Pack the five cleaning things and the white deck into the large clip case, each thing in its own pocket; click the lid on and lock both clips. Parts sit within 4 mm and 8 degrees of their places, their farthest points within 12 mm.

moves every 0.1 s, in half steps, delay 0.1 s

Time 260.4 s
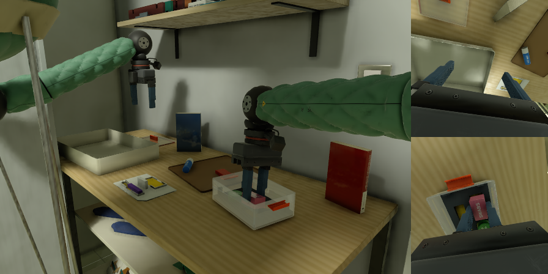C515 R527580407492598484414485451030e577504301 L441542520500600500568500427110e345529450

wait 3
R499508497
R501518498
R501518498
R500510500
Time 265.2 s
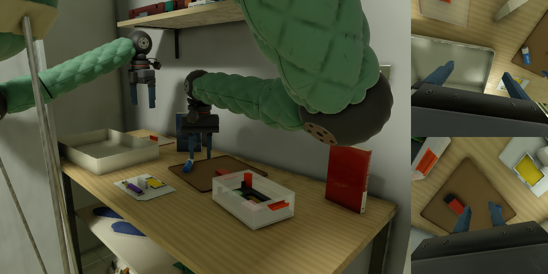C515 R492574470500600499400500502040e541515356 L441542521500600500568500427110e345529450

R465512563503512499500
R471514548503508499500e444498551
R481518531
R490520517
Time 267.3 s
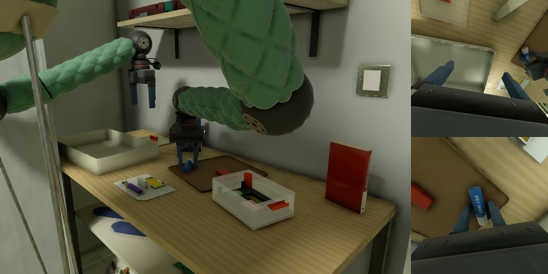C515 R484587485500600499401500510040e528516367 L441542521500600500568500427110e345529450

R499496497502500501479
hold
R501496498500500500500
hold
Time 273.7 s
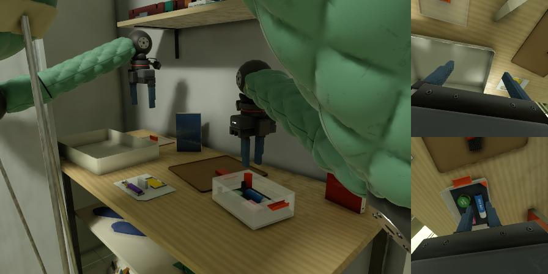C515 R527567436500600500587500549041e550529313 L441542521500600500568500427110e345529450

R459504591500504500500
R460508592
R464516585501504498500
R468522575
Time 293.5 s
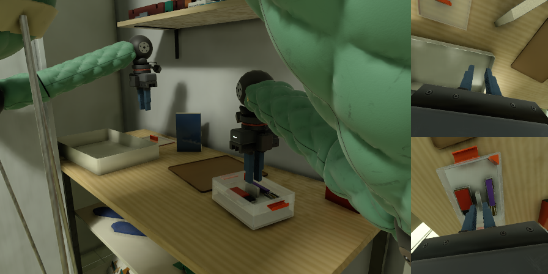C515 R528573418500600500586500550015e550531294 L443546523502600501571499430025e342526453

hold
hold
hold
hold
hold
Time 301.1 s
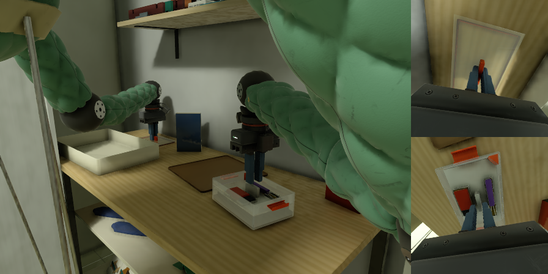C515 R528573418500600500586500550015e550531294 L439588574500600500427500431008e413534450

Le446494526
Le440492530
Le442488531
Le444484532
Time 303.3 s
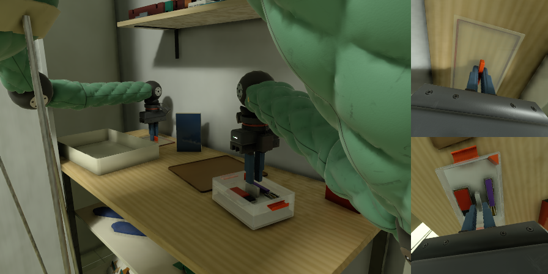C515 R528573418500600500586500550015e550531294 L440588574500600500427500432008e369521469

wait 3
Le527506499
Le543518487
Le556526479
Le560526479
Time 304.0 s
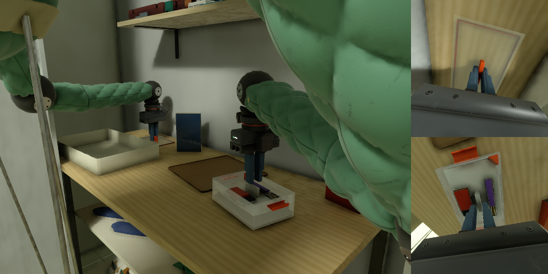C515 R528573418500600500586500550015e550531294 L439588574500600500427500432008e374525465

Le562522480
Le564518481
Le566516481
Le550508492
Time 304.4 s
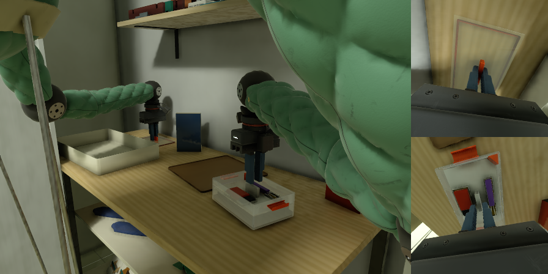C515 R528573418500600500586500550015e550531294 L440588574500600500427500432008e385530459

hold
hold
hold
R510480487 L501472498506500496500
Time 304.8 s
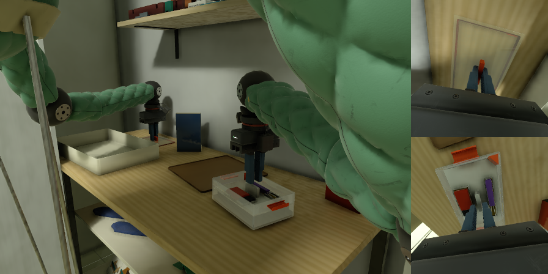C515 R528573418500600500586500550015e550531294 L440588574500600500427500432008e387531458

R523464473 L502446501512500488500
R542462451 L504422502517500481500
R557468433 L504406500522500477500e488516477
R571472422 L500396489524500476500e485522465
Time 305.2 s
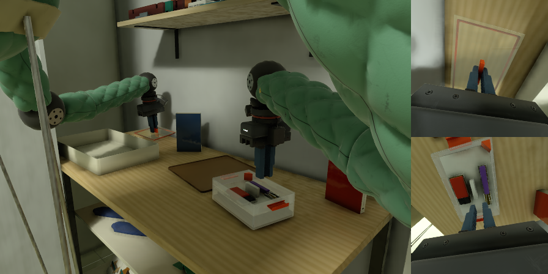C515 R537566409500600500587500550015e556527284 L440573575512598513428518433008e382535453

R574476419 L495402473524500476500e478526457
R574478419 L483428446522500477500e466538434
R571480422 L472458421518500480500e460544414
R572480425 L467478408510500487500e461540412
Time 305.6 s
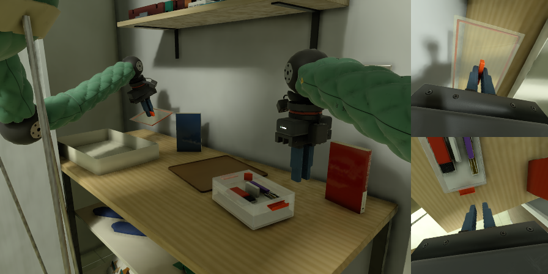C515 R555561389500600500586500550015e563518266 L436557561530591530434542438008e373543437

R565480429 L473490400e468530420
R559484437 L489498394e477528424
R547486451 L509500394e489526427
R528492471 L529502397e503524431
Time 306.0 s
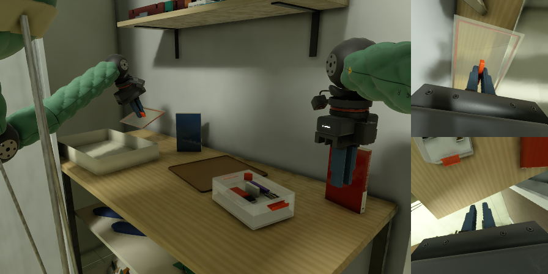C515 R566558378500600500586500550015e567509252 L434556542531590530434543438008e366550418

L544502404e513518438
L554504406e523518440
L558500410e527516446
L566500413e531514451
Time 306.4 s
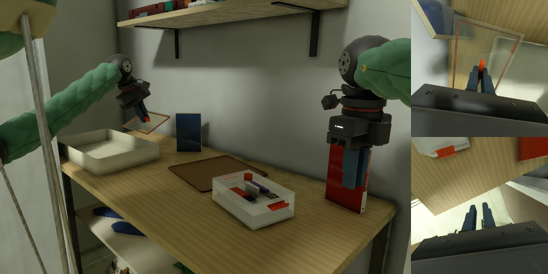C515 R567558377500600500586500550015e567508251 L445557521530591530434542438008e370554404

L567500416e534512454
L568500419e536510455
L567500421e537510457
R498496499 L565500424e536508459
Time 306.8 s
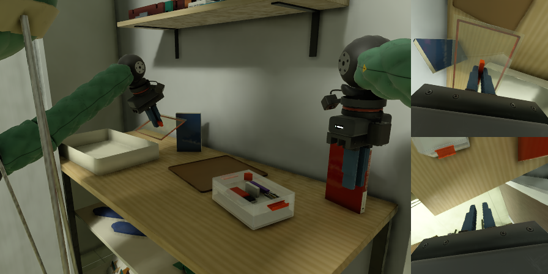C515 R567558377500600500586500550015e567508251 L462557501530591530434542438008e376557393

L563500425e536506459
L550498437e531504466
L537500453e524502476
L520500476
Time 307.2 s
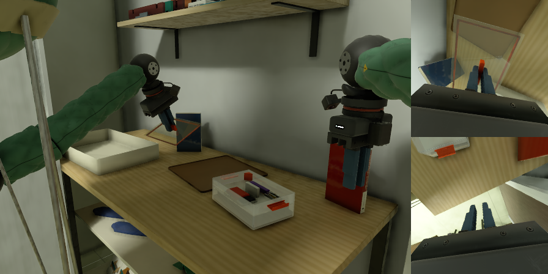C515 R567558377500600500586500550015e567508251 L473557489530591530434542438008e382558384

L503498493
hold
hold
L497498501
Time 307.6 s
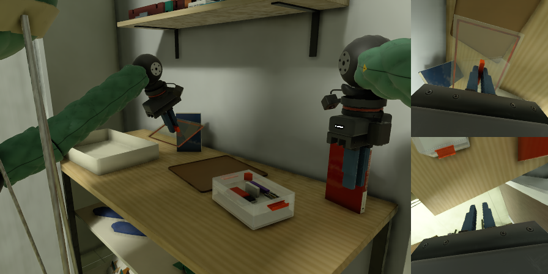C515 R567558377500600500586500550015e567508251 L473557489530591529434542438008e382558384

hold
L497498501
R496498500 L494500504
R495498502
hold
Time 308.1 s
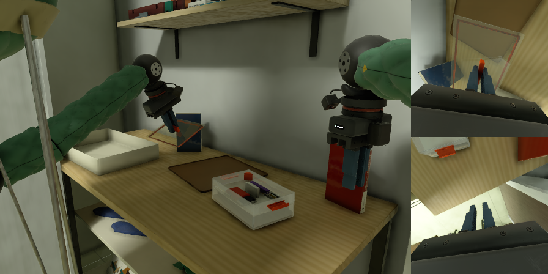C515 R567558377500600500586500550015e567508251 L473558489530591529434542438008e382558384

hold
hold
hold
L505496498
L516492494500502500500
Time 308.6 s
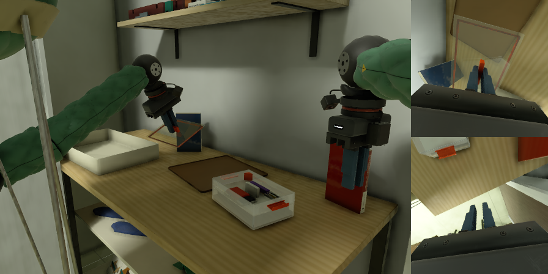C515 R567558377500600500586500550015e567508251 L473558489530591529434542438008e382558384

L528488491499504502500e514500528
L541484488497504501500e516498542
L553480485497506501500e522496548
L562478480497508503500e527494552
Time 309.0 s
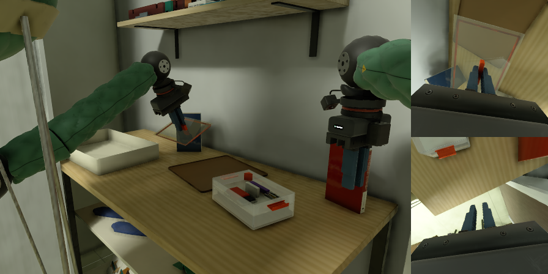C515 R567558377500600500586500550015e567509251 L484554486530592527431540440008e385557391

L569474474497508503500e531492558
L577470467497508503500e535490564
L582468460494510504500e539486568
L584468455494512504500e544482573
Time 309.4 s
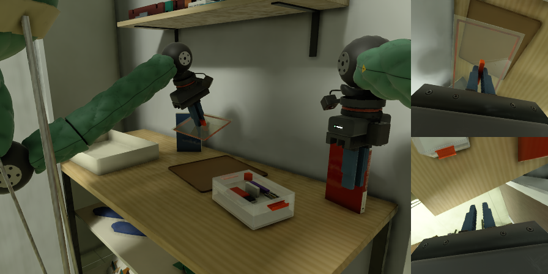C515 R567558377500600500586500550015e567508251 L500549479528593523426536443008e391555403

L587468449494512504500e548480574
L586468440496512505500e551478576
L582470436495512506500e552474574
L582472425493512506500e556468574
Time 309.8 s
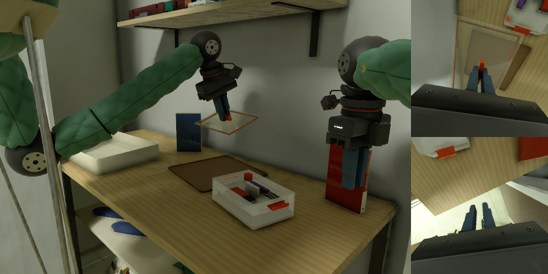C515 R567558377500600500586500550015e567509251 L519543466526595517420531449008e400551419

L578476421492512507500e557464572
L570482418492512507500e556462570
L562488412492512507500e554460569
L555496404491512509500e554456571
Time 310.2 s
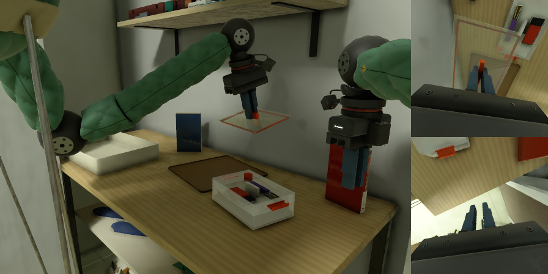C515 R567558377500600500586500550015e567508251 L535540448521597511414523455008e411543434

L543506405491510509500e549454566
L530518406491508509500e544452564
L511530417491504511500e532454561
L499538425491502511500e524454559
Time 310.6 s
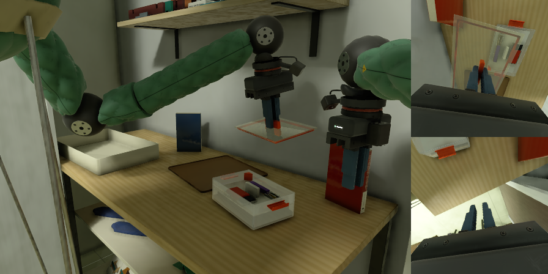C515 R567558377500600500586500550015e567508251 L542545428513599505410514459008e419533448

L485544441493500510500e514456557
L475552453493498510500e505458557
L466552469491496509500e496462553
L461552480491494509500e490462550
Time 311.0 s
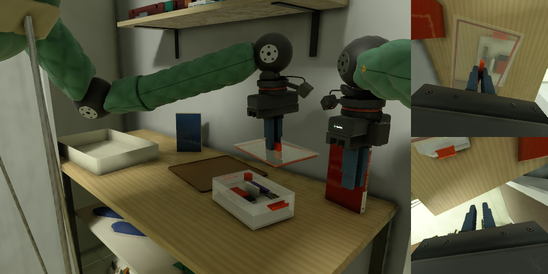C515 R567558377500600500586500550015e567509251 L537558418504600500410503456008e419524461

L459546493494492508500e488464545
L461540500495492506500e486468540
L464532501496494505500e488474532
L472524505497496503500e491478524
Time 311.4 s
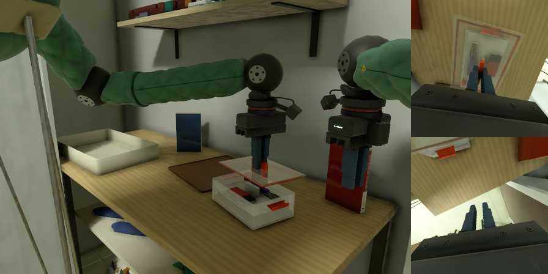C515 R567558377500600500586500550015e567508251 L529566418499600497412498452008e415517470

L479516503497496503500e495486515
L486508502e500492509
hold
hold
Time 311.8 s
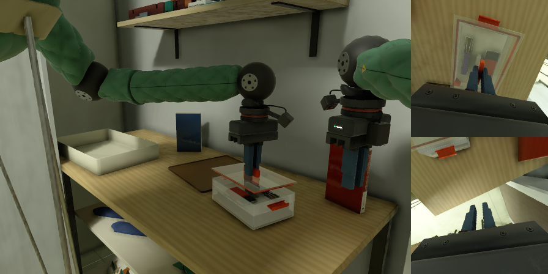C515 R567558377500600500586500550015e567508251 L527568418498600496413496450008e413515472

hold
hold
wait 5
L498510499
L496522498
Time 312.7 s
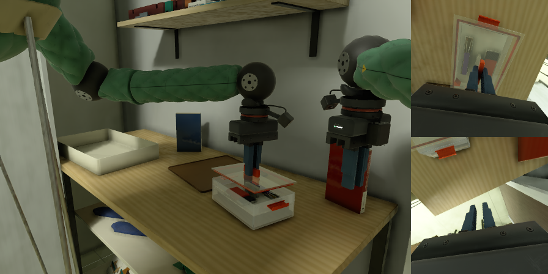C515 R567558377500600500586500550015e567508251 L527570418498600496413496450008e413516472

L496520500
L497510501
L498502504
L499500506
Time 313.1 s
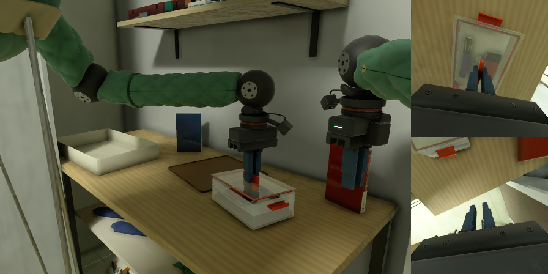C515 R567558377500600500586500550015e567508251 L527573418498600496413496450008e412516471

L499500506503500499500
L499504502505500498500
L496506498506500496500
L497504497
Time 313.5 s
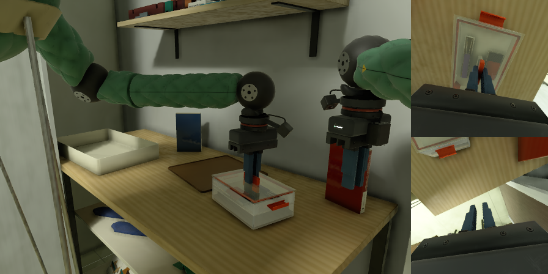C515 R567558377500600500586500550015e567508251 L527574419499600499413499450008e412516471

L496500498503500499500
hold
L496498498
hold
R496498500500500500497 L498500499
R487502499 L498506499
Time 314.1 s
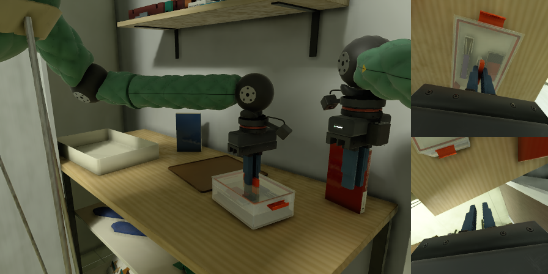C515 R567558377500600500586500550015e567509251 L527575419500600500413500450008e412517471

R476510500502500501500 L498514499
R463518503513500506500 L496522498
R455522508525500513500 L496530498
R455520512538500524500 L496532498
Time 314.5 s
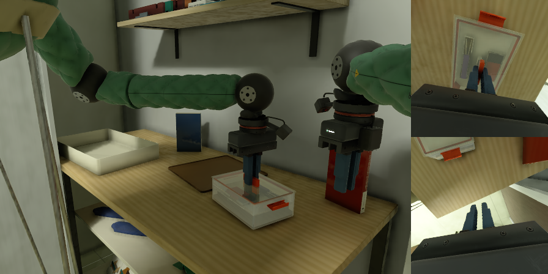C515 R560562378495599509586500550012e563511247 L527575419500600500413500450008e413517471

R454518514550500529500 L496534498
R458512514556502532500
R463508514554502531500e455502434
R474506510533500519500 L496526498
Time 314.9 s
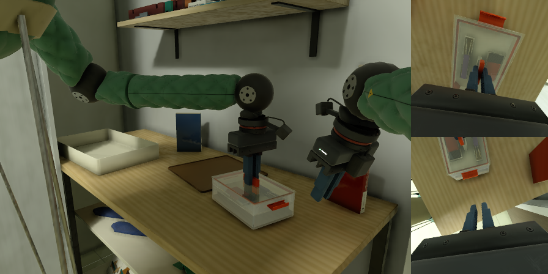C515 R550566381474585545587500550012e553512231 L527575419500600500413501450008e413517471

R480506504513500506500 L496516500
R486502502 L496506500
R493498501 L496498500
L496492498
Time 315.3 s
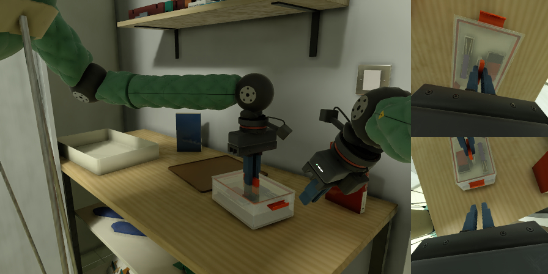C515 R548567381472582550587500550012e551513229 L527575419500600500413500450008e412517471

L498486499
hold
hold
hold
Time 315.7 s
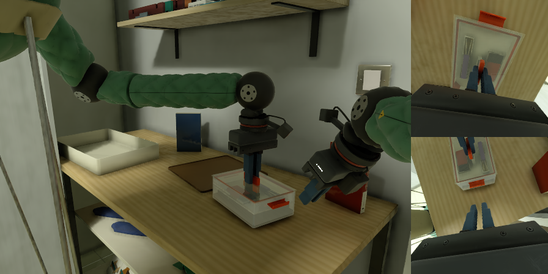C515 R548567381472582550587500550012e551512228 L527573418500600500413500450008e413516471

hold
hold
hold
L498498499
L496502498
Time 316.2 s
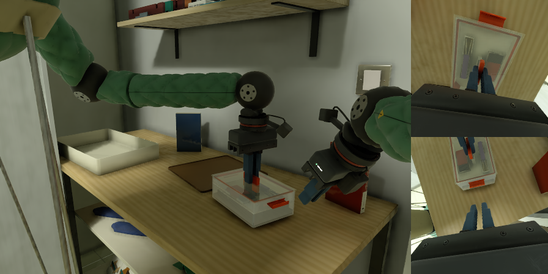C515 R548567381472582550587500550012e551512229 L527574419500600500413500450008e413516471

L496502498
L497500501
hold
hold
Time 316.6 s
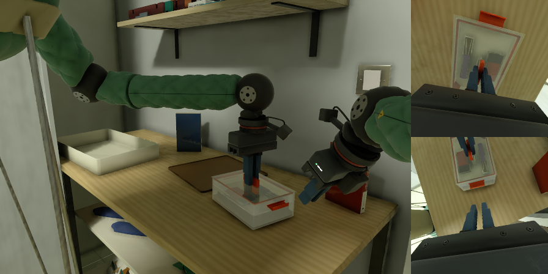C515 R548567381472582550587500550012e551512229 L527575419500600500413500450008e412517471

hold
L498496499500500500510
L498496499500500500506
hold
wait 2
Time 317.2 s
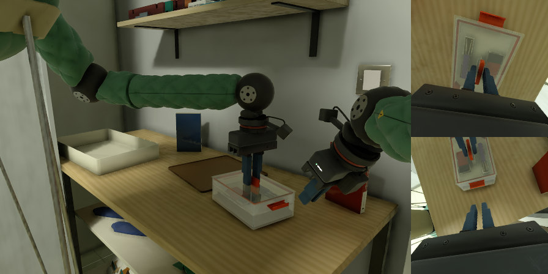C515 R548567381472582550587500550012e551512229 L527574418500600500413500450014e412517471

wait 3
Le500508491
Le494526475
Le489538462
Le489542457
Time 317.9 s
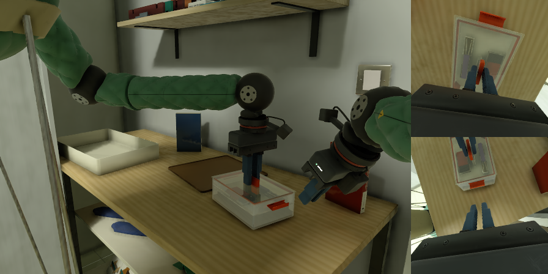C515 R548567381472582550587500550012e551512229 L527574418500600500413500450014e410521466

L497498501e491540456
Le494528469
hold
hold
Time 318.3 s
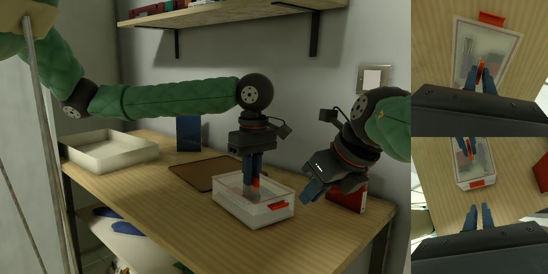C515 R548567381472582550587500550012e551512229 L527574418500600500413500450014e408527460

L497496503
R494500504 L491482509495500496500
R491504509 L485468519488500492500
R490506513 L478470529479500488500
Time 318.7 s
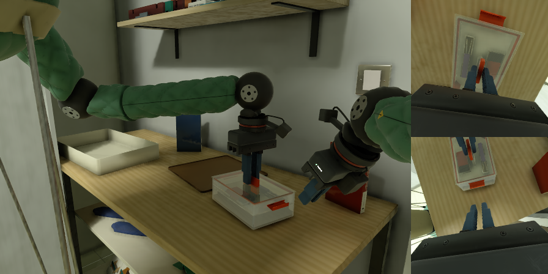C515 R548567382472582550587500550012e550513230 L526572420502600498413500450014e405526462

R489506515 L476478538474500486500
R487506518 L475484541471500482500
R486508520 L475490541471500482497
R485508518 L473494540471500482500
